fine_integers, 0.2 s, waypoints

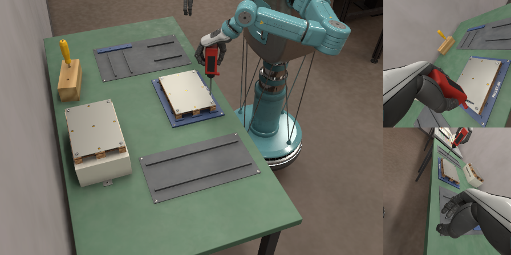R 391 -199 124, 0 0 -100, 52 85 0, 26, tips 15 26 124, 24 67 126, 6 67 125. L 502 340 219, 0 1 -100, -91 42 1, 36, tips 15 -21 124, 24 -71 125, 7 -71 125. Base. Camera 953 1384 1016, -24 -67 -70, -94 34 0
39078,-19866,12358,8565,30222,-29,2634,1532,2614,12433,2379,6749,12558,619,6747,12504,50184,34049,21922,-16830,26459,163,3563,1468,-2080,12420,2367,-7147,12532,672,-7140,12513,0,0,0

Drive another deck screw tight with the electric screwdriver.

39069,-19879,12359,8563,30220,-35,2683,1498,2557,12431,2379,6665,12560,617,6754,12501,50188,35234,21222,-16678,26472,246,1998,2070,-5780,11120,2164,-5331,12030,624,-5346,11870,45,-5,-1
